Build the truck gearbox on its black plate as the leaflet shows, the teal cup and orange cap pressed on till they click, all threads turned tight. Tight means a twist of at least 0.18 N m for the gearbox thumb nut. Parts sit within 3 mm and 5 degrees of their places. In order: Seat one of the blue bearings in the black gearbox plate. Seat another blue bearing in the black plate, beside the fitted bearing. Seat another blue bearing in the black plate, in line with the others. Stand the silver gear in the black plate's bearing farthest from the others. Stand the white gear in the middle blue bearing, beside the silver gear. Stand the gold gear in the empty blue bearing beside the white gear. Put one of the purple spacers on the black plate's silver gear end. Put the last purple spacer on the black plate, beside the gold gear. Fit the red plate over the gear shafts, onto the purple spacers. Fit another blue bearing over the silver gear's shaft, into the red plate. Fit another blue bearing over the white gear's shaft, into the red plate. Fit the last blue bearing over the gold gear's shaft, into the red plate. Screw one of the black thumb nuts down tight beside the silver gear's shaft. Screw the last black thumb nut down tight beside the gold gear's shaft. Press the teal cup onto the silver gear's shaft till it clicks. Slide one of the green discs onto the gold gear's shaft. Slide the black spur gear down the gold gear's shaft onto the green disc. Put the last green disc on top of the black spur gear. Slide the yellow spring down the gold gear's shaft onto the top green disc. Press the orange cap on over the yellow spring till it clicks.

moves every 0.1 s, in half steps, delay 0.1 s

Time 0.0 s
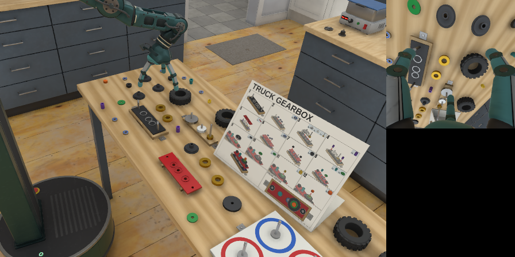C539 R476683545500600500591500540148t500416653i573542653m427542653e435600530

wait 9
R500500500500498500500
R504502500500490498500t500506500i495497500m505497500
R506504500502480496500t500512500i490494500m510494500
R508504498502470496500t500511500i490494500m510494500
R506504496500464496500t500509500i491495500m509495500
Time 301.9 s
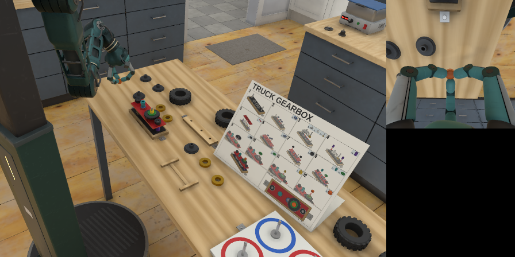C539 R433692554500600500400500490014t500483637i513508636m488507636e414659493

R565474414498506499500i489492491m509493493
R567476415498510499500t500511492i488492490m510493493
R567478415498514499500i488492490m510493493
R567482415498516499500i488492490m510493493
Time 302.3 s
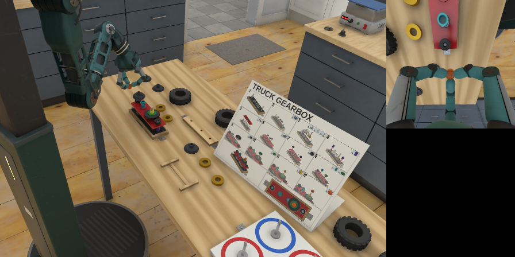C539 R447687536499600500400499496014t500484637i513508636m488507636e416661480

R567484413498516499500i488491490m510493493
R567486413498518499500i488491490m510493493
R567486415499520497500i488491490m510493493
R563488422499520497500i488491490m509493493
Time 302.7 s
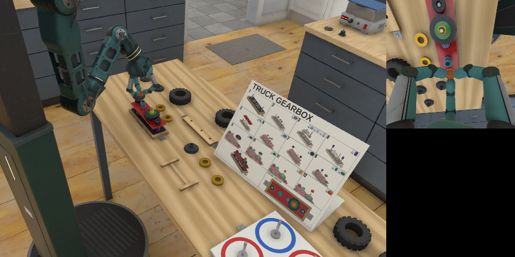C539 R461684518499600500400499508014t500484637i513508636m488507636e415662473

R554490431498518499500i489491490m509492493
R538494452498514499500i489491490m509492493
R524496472i489491490m509492494
R514498487500504500500t500508494i492493493m505494497
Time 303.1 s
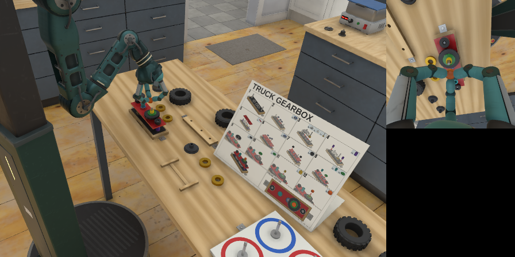C539 R471682505500600500402500519014t500484637i513508636m488507636e415662471

R505500494500502500500i492493493m505494497
Ri492493493m505494496
R500500500i492492493m505494496
Ri493492493m505494496
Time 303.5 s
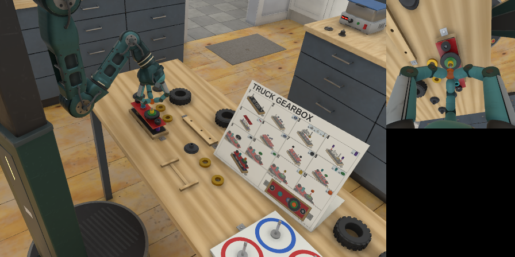C539 R472682504500600500402500520014t500483637i513508636m488507636e415662471

Ri493492493m505494497
R500502500t500510493i491491492m507493495
R499508502t500512491i488489489m510491493
R497518501i487489488m511491492
R497522501t500513490i487489488m511491492
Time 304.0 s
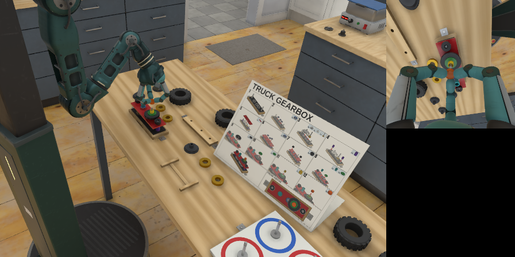C539 R472682504500600500402500520014t500484637i513508636m488507636e414662471

R499522502i487489488m511491492
R499518502i487489488m510491492
R499514502i487489488m510491492
R500510500i487489488m510491492
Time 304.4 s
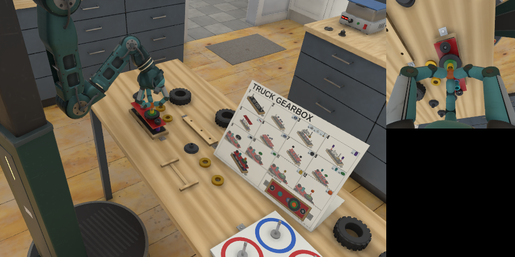C539 R471687505500600500402500520014t500484637i513508636m488507636e412662469

R500508500i487489488m510491492
R500508500i487488488m510491492
R500508500i487488488m510491492
R500508500i487488488m510491492
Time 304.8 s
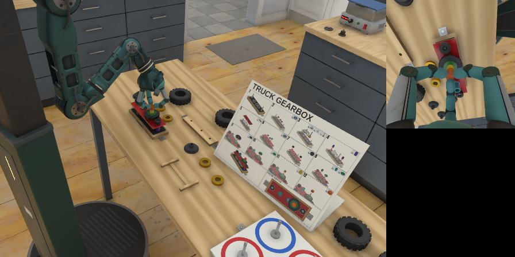C539 R471688505500600500402500520014t500484637i513508636m488507636e412662468

R499508502t500514489i487488487m511490491
R499508502t500515488i485487485m513489489
R501508503500500500500t500517486i483486483m515488487
Ri482486483m516488487
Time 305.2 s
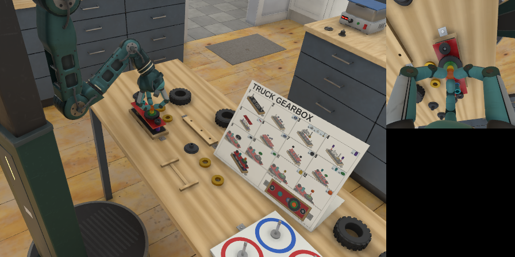C539 R471689505500600500402500520014t500484637i513508636m488507636e411662468

R499506502i482486483m516488487
Rt500519485i481485481m517487485
R500512500t500520483i479484479m519486483
R500518500i479484479m519486483
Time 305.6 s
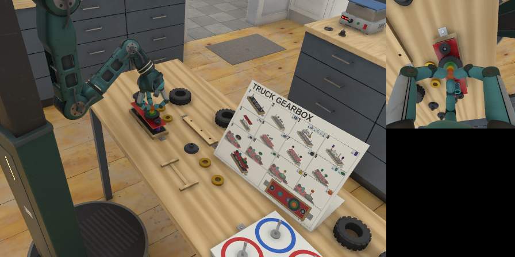C539 R471689505500600500402500520014t500484637i513508636m488507636e411662468

R499522502t500519484i479484479m519486483
R499526502t500519486m522487478
R500526500
hold
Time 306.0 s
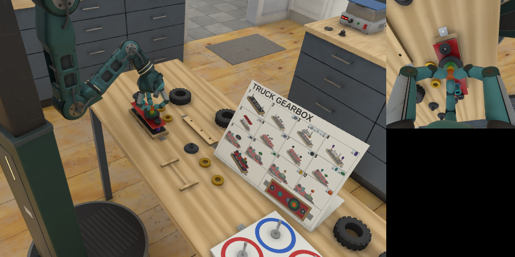C539 R471690505501600500402501520014t500484635i513508635m487507636e411661468

hold
hold
Rt500520485i476486478m525485475
R500528500t500521485i475486477m526485474
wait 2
R499520502
R499512502
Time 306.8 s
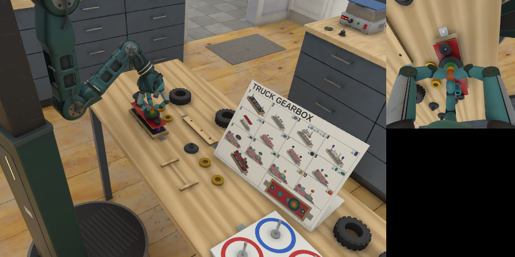C539 R472690505502600501402502520015t500484635i513508634m487508636e411662467

R500506500
R500500500
R499498502
R499496502
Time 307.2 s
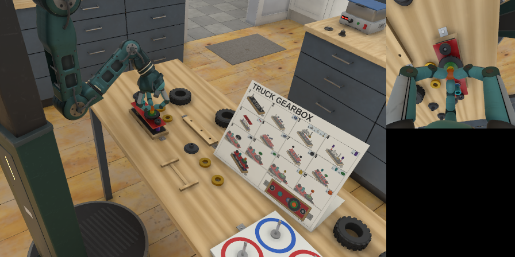C539 R472690505500600500402500520014t500484636i513508635m487507636e411662468

R499496502i475485475m526485473
R499498502
R499502502
R499504502
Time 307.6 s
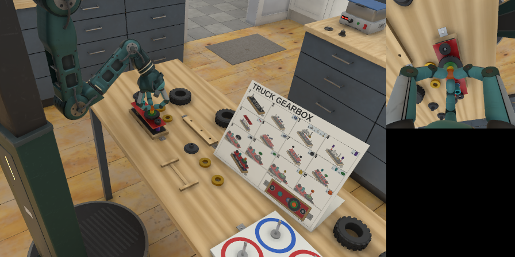C539 R471689505500600500402500520014t500484636i513507636m487507637e411662468

R499506502
hold
hold
R499508502t500511492i485492489m515491488
Rt500500501i499500500m501500500
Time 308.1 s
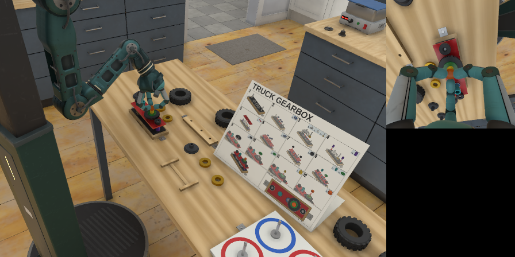C539 R471690505500600500402501520014t500484636i513507636m487507637e411662468

Rt500499500i501500500m499500500
R500506500t500498500i501501500m499501500
R500504500t500497500i502501500m498501500
R500500500t500496501i503502501m497502501
